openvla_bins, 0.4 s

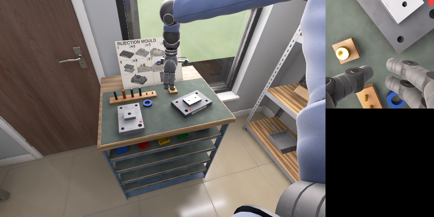R 40 -132 851, 0 72 69, -16 68 -71, 18, tips 0 -21 177, 15 19 178, -15 20 178. Camera 617, 0 -72 -69

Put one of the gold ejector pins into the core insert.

93 113 132 126 85 86 24 128 127 129 128 129 129 128 128 129
